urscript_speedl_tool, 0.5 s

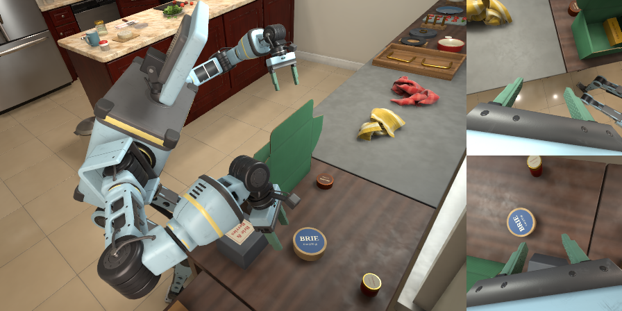R 55 661 476, 32 94 -11, -33 0 -94, 68. L 163 608 1170, 19 88 -43, -91 0 -41, 82. Base. Camera 803, -6 64 77, 99 10 0

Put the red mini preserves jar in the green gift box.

speedl(in_tool([0.238, 0.029, 0.120, -0.05, 0.02, 0.13]), a=5) # right
rq_move(97) # right
speedl(in_tool([0.000, 0.000, 0.000, 0.00, 0.00, 0.00]), a=5) # left
rq_move(65) # left
set_base([0.000, 0.000, 0.000])
